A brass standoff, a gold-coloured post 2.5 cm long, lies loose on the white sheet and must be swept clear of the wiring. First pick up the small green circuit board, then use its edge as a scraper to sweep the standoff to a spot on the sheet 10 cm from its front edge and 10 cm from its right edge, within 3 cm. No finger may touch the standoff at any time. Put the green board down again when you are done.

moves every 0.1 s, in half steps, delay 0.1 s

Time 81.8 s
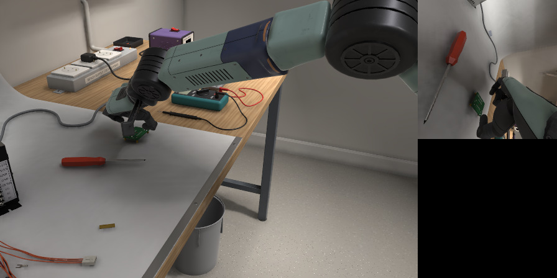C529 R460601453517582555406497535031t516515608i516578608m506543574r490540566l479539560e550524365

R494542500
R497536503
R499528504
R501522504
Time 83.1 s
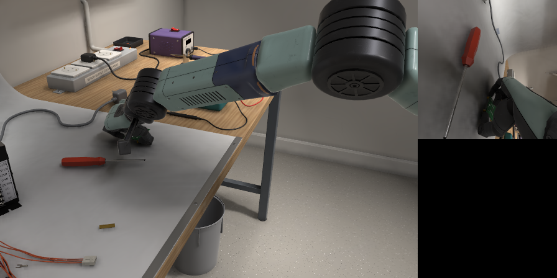C529 R460610453519582554407497536023t515520606i517572608m506543574r490540566l479539560e548529365

Rt501501500i500498499m500500499r500500499l500500499
R500502500t501504499i501496498m500500497r500500497l501500497
Ri501495498
Rt501505499i501494498m500500497r500500497l501501497
Ri501494499m500500497r500500497l501500497
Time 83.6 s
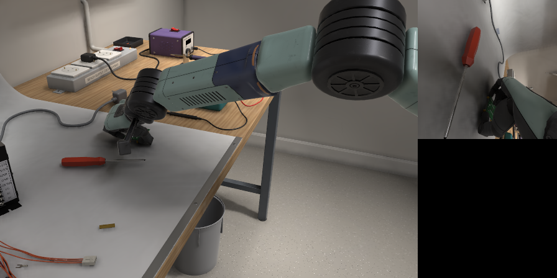C529 R460610453519582554407497536022t515521606i517571607m506543572r490540563l479539557e548529365

Rm500500497l501500498
Rm500500497r500500497l500500498
hold
Rm500500497r500501497l500500498
hold
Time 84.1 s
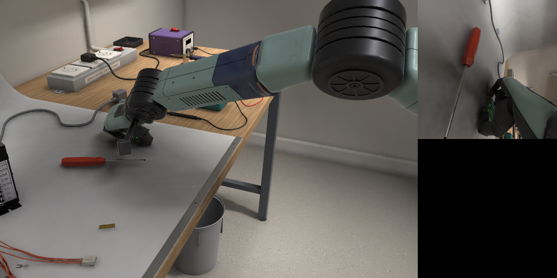C529 R460610453519582554407497536021t516521606i517571608m506544566r490541558l479540553e548529365

R500500500m500500497r500501498l500501498
R499492498
R499480492499500503500
R498464469499498509500m500501499r499501499l500501499
R499452446496496518500t500502500i500496499l500501500
